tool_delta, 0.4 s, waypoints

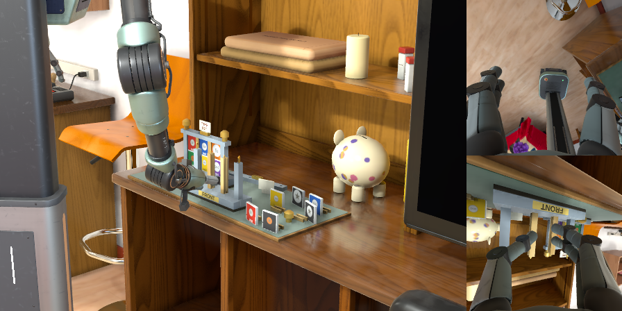R -74 659 1929, 38 39 84, -92 14 36, 22, tips 0 -20 146, 12 19 147, -12 19 147. L -602 457 2338, 0 100 0, 100 0 -6, 126, tips 0 75 145, 12 -74 147, -12 -74 147. Base. Camera 741, 0 29 96, 100 0 0

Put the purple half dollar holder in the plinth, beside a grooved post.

R514436497468537480500t500500500i500500500m500500500 L500501500 B500500500
